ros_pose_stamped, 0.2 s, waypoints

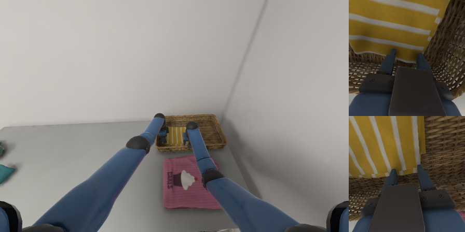R 651 -110 832, 16 1 -99, 5 -100 0, 52. L 695 77 832, 0 -11 -99, -100 -3 0, 54. Base. Head 0 42. Camera 114 0 1600, 74 0 -67, 0 -100 0
right_pose: {position: {x: 0.6510, y: -0.1101, z: 0.8317}, orientation: {x: -0.997, y: -0.023, z: -0.079, w: 0.002}}
right_gripper: {position: 0.0521}
left_pose: {position: {x: 0.6945, y: 0.0769, z: 0.8323}, orientation: {x: 0.718, y: -0.694, z: 0.039, w: 0.038}}
left_gripper: {position: 0.0543}
base: {forward: 0.0000, left: 0.0000, turn_left: 0.000}
head: {pan: 0.000, tilt: 0.734}

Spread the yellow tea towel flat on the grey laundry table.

right_pose: {position: {x: 0.6510, y: -0.1101, z: 0.8297}, orientation: {x: -0.997, y: -0.017, z: -0.076, w: 0.002}}
left_pose: {position: {x: 0.6945, y: 0.0769, z: 0.8283}, orientation: {x: 0.718, y: -0.694, z: 0.036, w: 0.034}}
base: {forward: -0.0001, left: -0.0004, turn_left: 0.000}
head: {pan: 0.000, tilt: 0.736}
